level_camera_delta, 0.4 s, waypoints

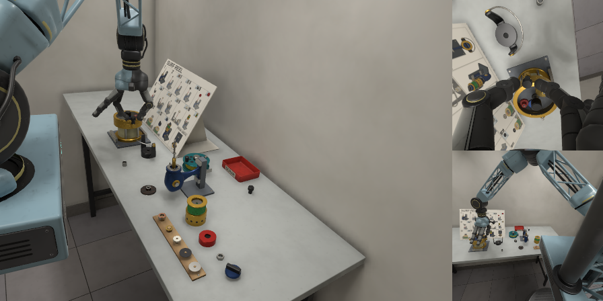R -297 477 1106, 0 100 0, -98 0 -18, 25, tips 0 -26 176, 30 125 157, 0 23 178, -30 119 162. Camera 603, 5 47 88, 99 -11 0

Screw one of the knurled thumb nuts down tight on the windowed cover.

R500501499500408500501t500500500i500500500m500500500r500506494
